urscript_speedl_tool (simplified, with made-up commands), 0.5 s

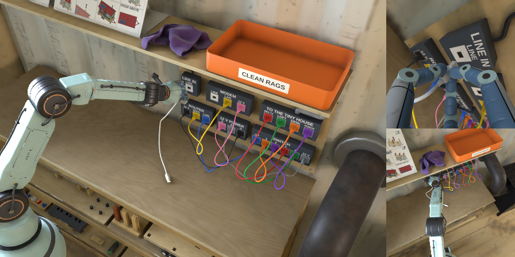R -46 1007 1241, 44 57 69, 87 -45 -19, 8, tips 0 -15 146, 6 4 142, -12 8 146. Base. Camera 1298, 0 70 72, 100 0 0

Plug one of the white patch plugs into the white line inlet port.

speedl(in_tool([0.023, 0.011, 0.032, 0.00, -0.05, -0.08]), a=5)
rq_move(255)
set_thumb([0.000, -0.002, 0.002])
set_index([0.002, 0.001, 0.001])
set_middle([-0.001, 0.003, 0.001])
set_base([0.000, 0.000, 0.000])
